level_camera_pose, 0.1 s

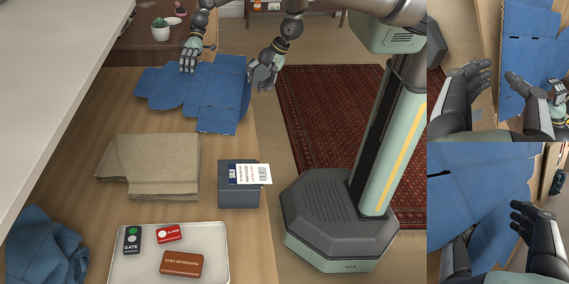R -111 668 1266, -19 68 -71, -17 -74 -66, 49, tips 0 -36 146, 23 30 146, 0 30 147, -23 30 146. L 147 627 1100, -43 90 7, -89 -44 13, 23, tips 0 21 145, 23 -20 146, 0 -20 146, -23 -20 146. Base. Camera 721, -1 64 77, 100 1 0
R472667567481568429483426434049t500500500i500500500m500500500r500500500 L537657525457590507411456513023t500500500i500500500m500500500r500500500 B500500500

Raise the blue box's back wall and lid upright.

R472667567481568429483426434045t500503499 L528654528458590507411457513024t500500499i500499499
